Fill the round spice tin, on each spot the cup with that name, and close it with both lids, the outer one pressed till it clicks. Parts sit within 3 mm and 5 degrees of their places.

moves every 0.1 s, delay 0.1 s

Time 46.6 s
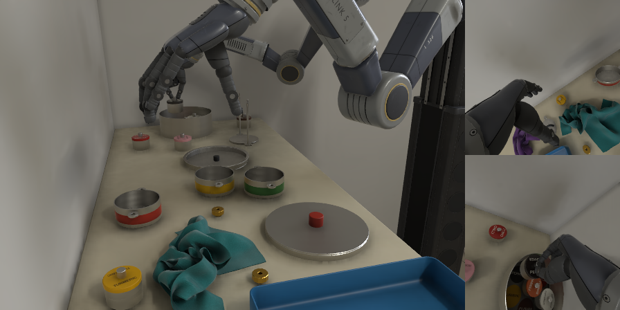C519 R448560587496600501402496519001t515535625i516559625m507544564r490542558l478541552e549538578 L486526381497600499598503521096t515512623i521394624m504394625r487393622l472396602e560531412

hold
hold
R502509499
R503519499
R503529499
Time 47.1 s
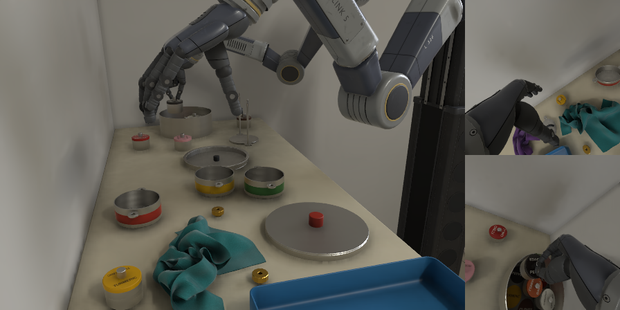C519 R448563587497600501402496519001t515535625i516559625m507544564r490542558l478541552e550539577 L486526381497600499598503521096t515512623i521394624m504394625r487393622l472396602e560531412

R501534500
R501534500e506506497
R501529500e505504498
R501520502
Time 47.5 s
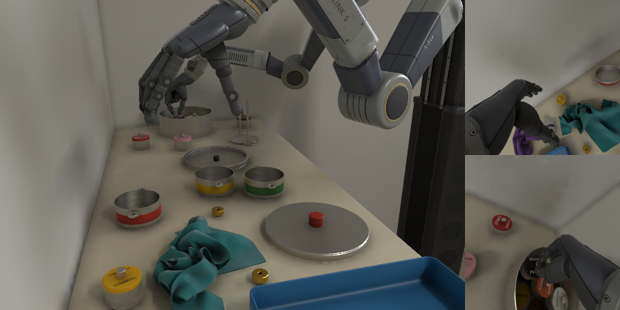C519 R448576586497600501402497519001t515535625i516559625m507544564r490542558l478541552e552541575 L486526381497600499598503521096t515512623i521394624m504394625r487393622l472396602e560531412

R500511501
R501504501
R501501500
hold
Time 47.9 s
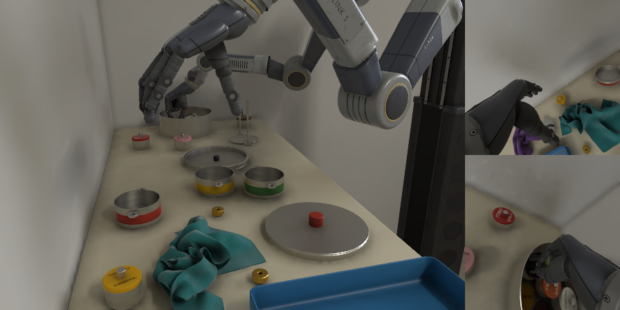C519 R448582587496600501402496519001t515535625i516559625m507544564r490542558l478541552e553542575 L486526381497600499598503521096t515512623i521394624m504394625r487393622l472396602e559531412

hold
R501499500500499500500t502506498i501495498r500500499
R501499500500498500500t500502500i500498500r500500499
R501499500500498500500t500499500i500501500r500500501
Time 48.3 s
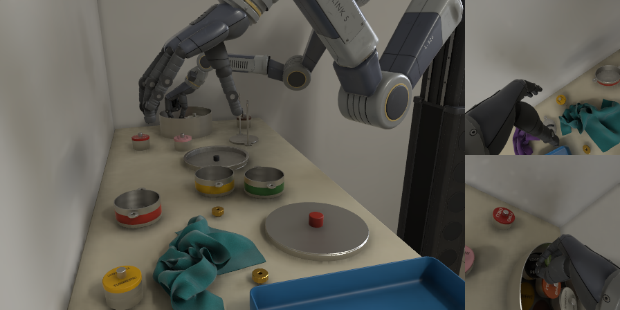C519 R448582587496600501402496518001t515535624i516560625m507544564r490542558l478541552e553542575 L486526381497600500598503521096t515512623i521394624m504394625r487393622l472396602e560531412

R501496499500498501500t500498500i500502500r500500501
R502487499t500497500i500503500
R500477497500499500500t500496500i499504500
R490472486503496500500t500491500i499508500m500499504r500500502l500499501
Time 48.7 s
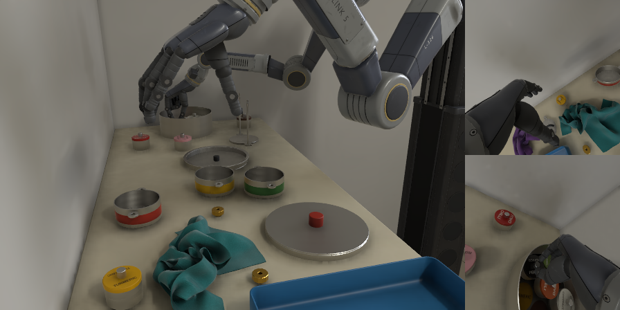C519 R448577587496600501401496515006t514532625i516563626m507544564r490542558l478542552e553542576 L486526381497600500598503521096t515512623i521394624m504394625r487393622l472396602e559531412

R479474472506493500500i499506500m500500504r499500503l501497503
R472484463508491500500i500504500m500500503r500498506l501498504
R469494458508489500500m499500502l501498503
R469499456509488500500m499500502l500500502
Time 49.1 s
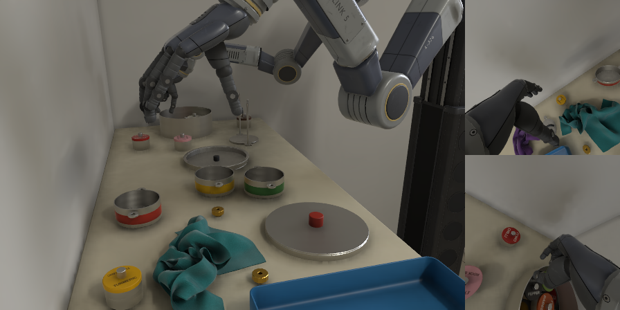C519 R436570573496599511400495502016t515525625i515569626m507544568r490541564l479539556e541535574 L486526381497600499598503521096t515512623i521394624m504394625r487393622l472396602e559531412

R470501457509488500500m500500502r500500502l500500502
R473509462508490501500m500500502
R478517469506491501500m500500502l500500502
R488519481504494501500m500500502
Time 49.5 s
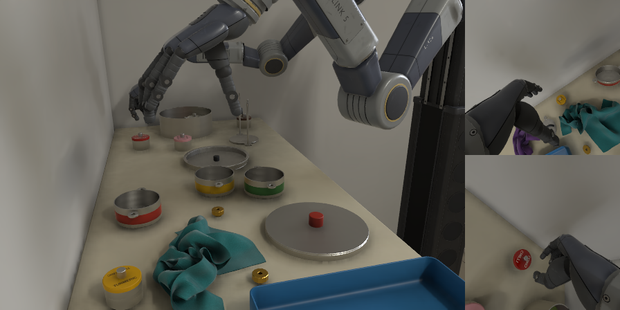C519 R423575557494597522401497485017t514524625i515570626m506543571r490541566l479539558e529527566 L486526381497600499598503521096t515512623i521394624m504394625r487393622l472396602e560531412

R496515493m500500502
R501509500m500500502
Rm500500502
hold
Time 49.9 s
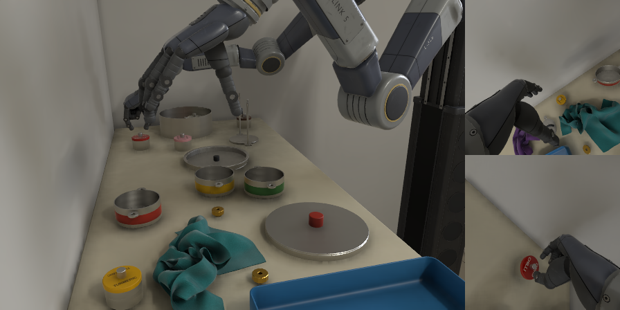C519 R422579555493597523401496483017t514524625i515570626m506543573r490541566l479539559e528527564 L486526381497600500598503521096t515512623i521394624m504394625r487393622l472396602e560531412

R501499500
hold
hold
R502505501t501505500i500495500
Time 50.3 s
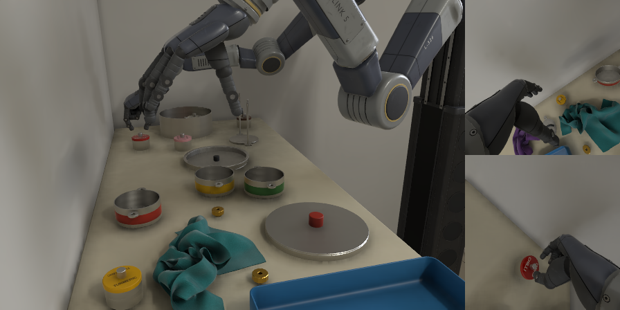C519 R422579555492597523401496483017t514524625i515570626m506543574r490541566l479539559e528527564 L486526381497600500598503521096t515512623i521394624m504394625r487393622l472396602e560531412

R502511501t501506500i500494500
R502511500t500506500i500494500
R501506500t500505500i500494500
R501503500t500505500i501494500
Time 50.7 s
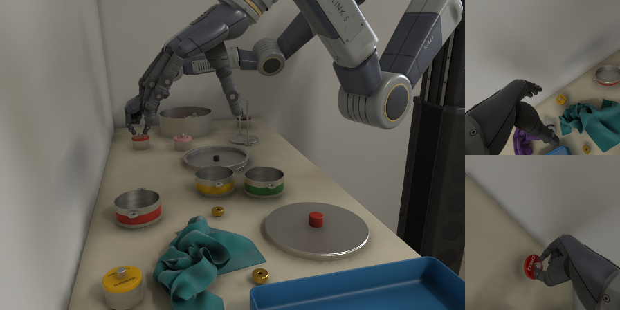C519 R422583555493597523401496483007t515531625i515563626m506543574r490541566l479539559e528528563 L486526381497600500598503521096t515512623i521394624m504394625r487393622l472396602e560531412

Rt500505500i501494500
Rt500505500i501494500
Rt500503499i500496499
Rt501508497i501492497m500500498r500500498l500501499
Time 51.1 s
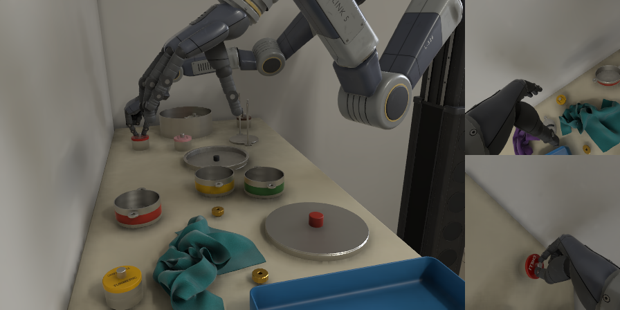C519 R422583555492597523401496483003t515533625i516559627m506543574r490541566l479539559e528527562 L486526381497600500598503521096t515512623i521394624m504394625r487393622l472396602e560531412

Rm500500497r500500497l501500497
Rt501510497i502491497m500500497l501501497
Rm500500497r500500497
R502497500m500500497r500500497l500500498
R501488500m500500497l500500498e498496504
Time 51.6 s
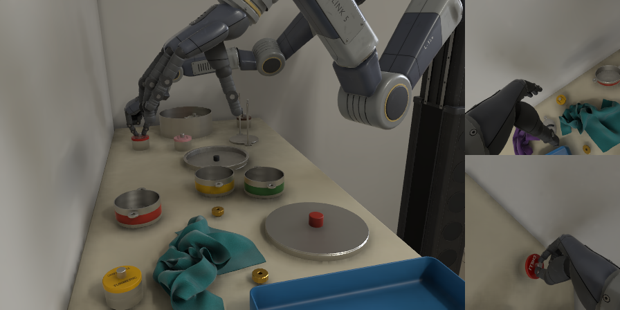C519 R422584555492597523401496483002t515534624i517558626m507543570r490541563l479540556e528528562 L486526381497600500598503521096t515512623i521394624m504394625r487393622l472396602e560531412

R501477500m500500497r500500497l500500498e497494507
R501463501500499500500
R503453505500498500500m500500497r499501498l500501498
R507453515500497500500
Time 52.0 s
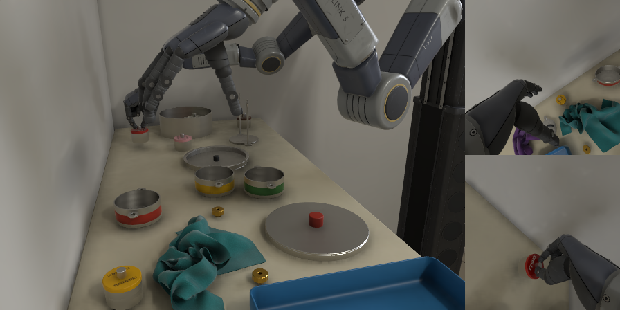C519 R422575555492597523402496483002t515534624i517558626m507544567r491540559l479540554e528526565 L486526381497600500598503521096t515512623i521394624m504394625r487393622l472396602e560531412

R512460526500496500500
R516471536500496500500m500501499r500501499l500501500
R518481543500497500500
R519490547500497499500
